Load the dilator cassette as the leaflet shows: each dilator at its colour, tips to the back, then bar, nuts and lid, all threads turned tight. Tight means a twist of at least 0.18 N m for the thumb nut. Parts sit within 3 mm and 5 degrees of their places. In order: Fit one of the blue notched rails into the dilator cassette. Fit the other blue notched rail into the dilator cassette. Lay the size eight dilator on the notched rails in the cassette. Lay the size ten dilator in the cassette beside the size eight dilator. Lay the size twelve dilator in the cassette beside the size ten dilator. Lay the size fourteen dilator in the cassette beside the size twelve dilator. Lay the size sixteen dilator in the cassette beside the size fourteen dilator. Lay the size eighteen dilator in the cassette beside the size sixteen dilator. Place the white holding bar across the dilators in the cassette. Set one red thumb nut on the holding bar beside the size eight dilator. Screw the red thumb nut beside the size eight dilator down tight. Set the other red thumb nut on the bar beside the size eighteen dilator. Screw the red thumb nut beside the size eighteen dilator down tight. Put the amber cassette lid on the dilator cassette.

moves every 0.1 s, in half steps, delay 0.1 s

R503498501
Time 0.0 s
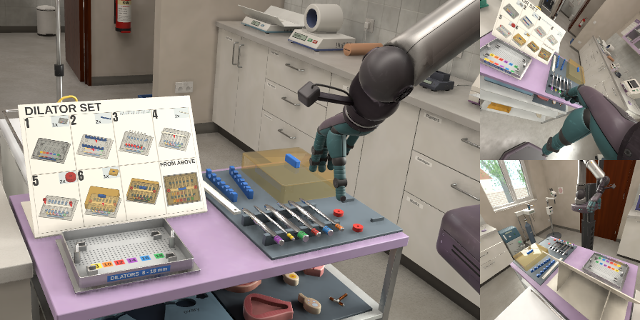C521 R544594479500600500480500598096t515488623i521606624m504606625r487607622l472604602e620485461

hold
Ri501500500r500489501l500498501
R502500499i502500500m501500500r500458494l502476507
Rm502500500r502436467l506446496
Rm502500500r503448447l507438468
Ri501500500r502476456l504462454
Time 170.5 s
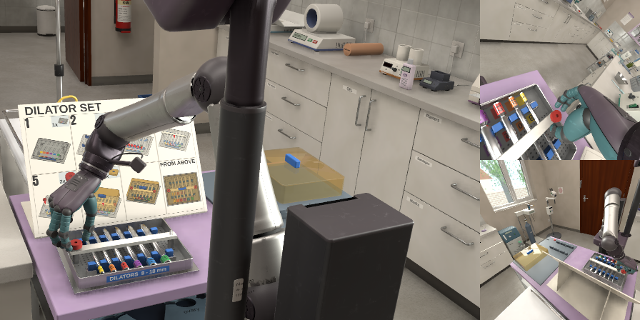C521 R429653518499600501456500410034t515522624i524572626m506572625r490540566l479539560e495562491

R502502499501364497500e427558545
R502502499501376497500
R501502497501390497500
R503502498501416497500
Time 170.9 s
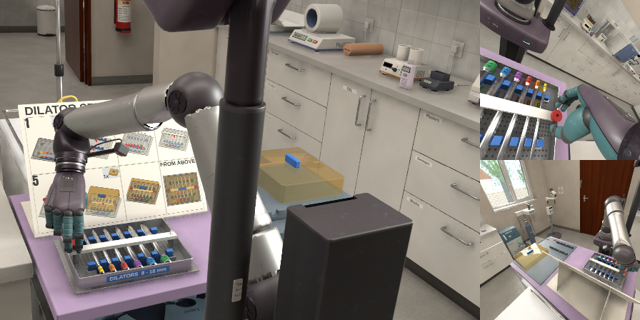C521 R428654518499600500522500402034t515522624i524572626m506572625r490540566l479539560e487569497

R503502498502440499500
R503500498502466499500
R503500498
hold
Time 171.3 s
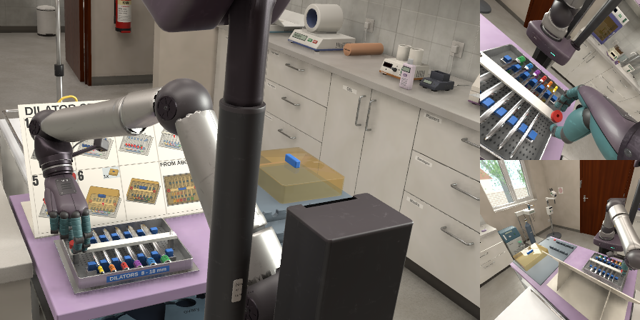C521 R429654518500600500554500416034t515522624i524572626m506572625r490540566l479539560e482573497

hold
hold
Rt500505500i500493499m501496500
hold
Rt500505500m500496500
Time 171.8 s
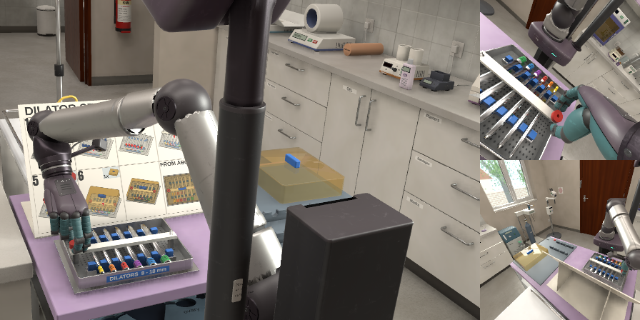C521 R429654518500600500554500416027t515526624i524566625m507569625r490540566l479539560e482573497

Rt500504500i499496500m500496500
Rt500504500i499496500m500496500
Rt500499500i500501500m500496500
Rm500496500
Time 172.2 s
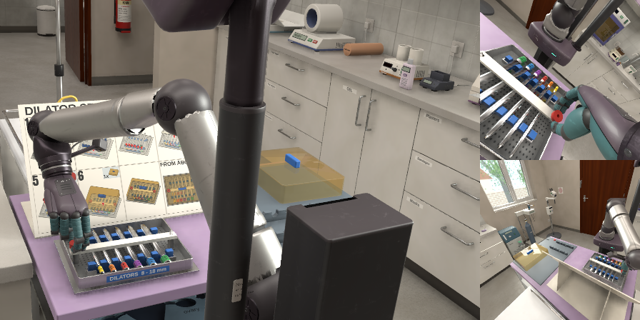C521 R429654518500600500554500416022t515528625i524564625m507565625r490540566l479539560e482573497

Rt500502499i500499500m499500500
Rt501507499i499496500m500499499r500500499l500500499
Rt501510498i499495499m500497498r500500497l501500497
R503498501500504500500t500506499i500497499m500498499
R502498499500516500500i500497499m500498499r500500497
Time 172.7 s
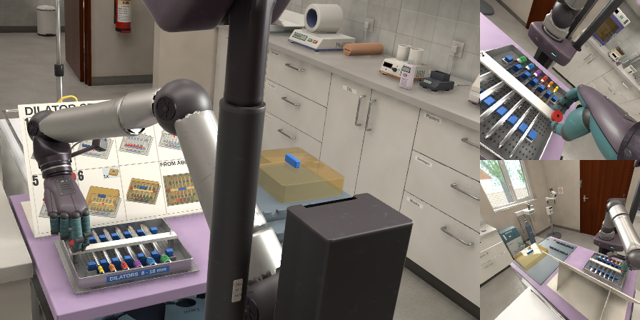C521 R429654518500600500554500416020t515529624i524564625m506564625r490540564l479539558e482573497

R503498501500534500500t500507498i500496499m500497499r500500497l500500497
R503498501500558500500t501508498i499496499
R503498501501582502500r500500497e533476493
R503498501501606502500i499496499m500496499r500501497l501501498
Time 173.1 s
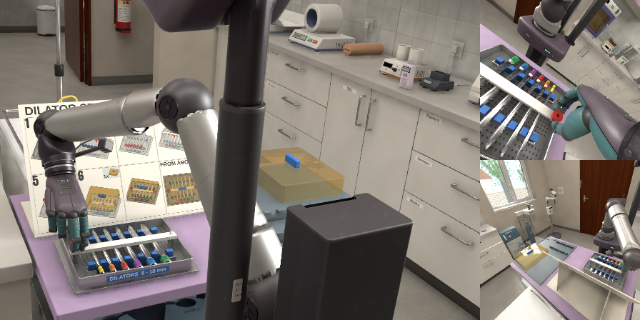C521 R429654518501600500534500406020t514529624i524564625m506564625r490540561l479539555e485571498

R504498499501622502500t502508498l501501498
R506498501499632503500i499495499r500501497
R506498501499634503500l500501498
R506498501499636503500t503510498r500501498e562444426
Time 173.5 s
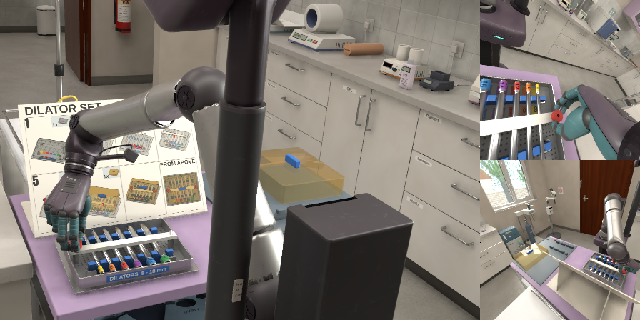C521 R429654518500600501464501407019t514530624i524564625m507564625r490541558l479540553e495563491

R507498500501636502500i499494498m499495498
R504498499501636502500t503510497r500501499l500501499
R503498498501632502500r499501499
R501496497501624502500
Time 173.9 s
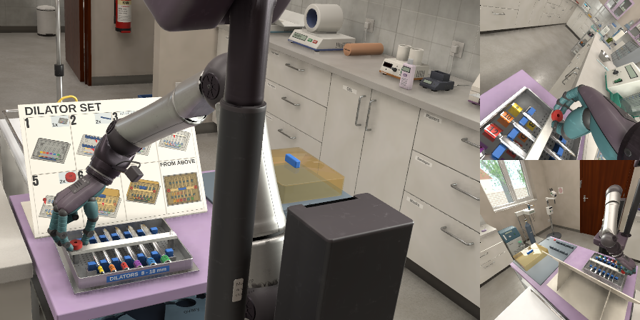C521 R429654518500600500412500453019t514530624i524564625m506564625r490542557l479541551e503556480

R496494498501614502500
R496494498501598502500
R494494499501586502500
R494494499503572501500
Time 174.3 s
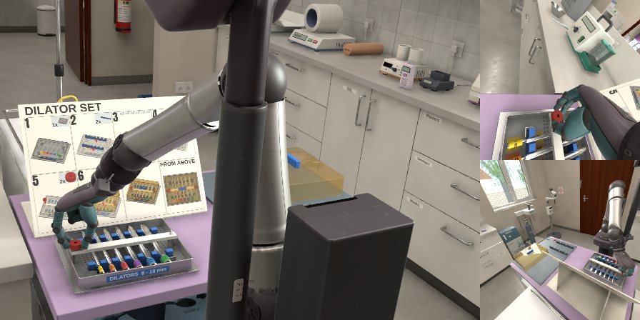C521 R429654518500600499404501527019t514529624i524563625m506563624r490542556l478542551e510551465

R496494501503564501500
R498494501503560501500
R499494503501560502500t503512497m501497499
R501494502500564500500
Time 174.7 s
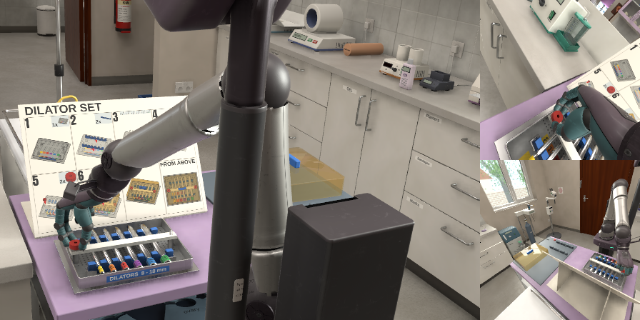C521 R429654518500600500421500562019t514529624i524562625m506563624r490542556l478542551e508551459

R501492502502566499500e460508442
R501492502502574499500
R500492500503582498500
R501494497504598499500
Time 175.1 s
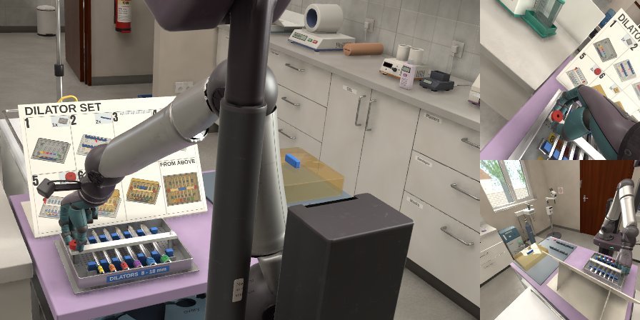C521 R429654518500600498452501588019t514529624i524563625m507563625r490542556l478542551e501553449

R498498494503614498500
R498500494503628498500
R498502494502634499500
R499502496502636499500
